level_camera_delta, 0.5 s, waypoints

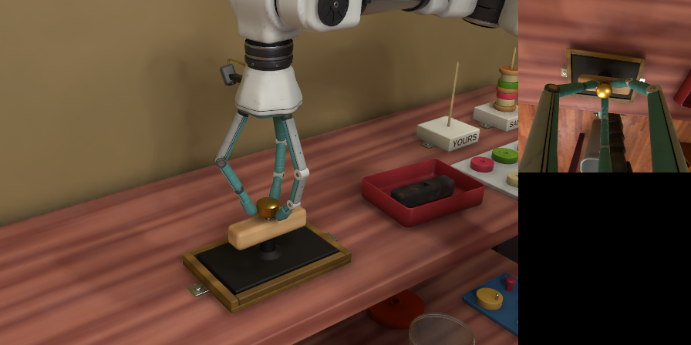R 11 432 753, 0 100 0, 98 0 20, 33, tips 0 -23 199, 20 11 199, -20 12 199. Camera 526, 0 45 89, 100 0 0

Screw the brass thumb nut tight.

R499500500501486500480t500510498i490495498m509494498
